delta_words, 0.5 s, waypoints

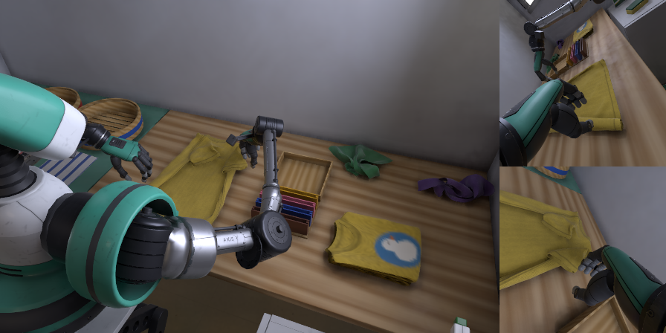R -28 779 949, -1 100 3, -40 -4 92, 34, tips 15 22 124, 21 71 126, 4 71 125, -12 72 122, -27 74 109. L -359 746 841, 13 99 -1, -98 13 12, 34, tips 15 -22 125, 21 -71 125, 4 -72 125, -12 -71 122, -28 -74 109. Base. Camera 1680, -2 65 76, 100 3 0

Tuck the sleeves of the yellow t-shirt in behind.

R right 0 open 1t500500500m500499499r500501500l500500500 L left 31 down 16 near 29 tipnear 1 cw 5 open 1t500500500m500500500r500500500l500500500 B500500500
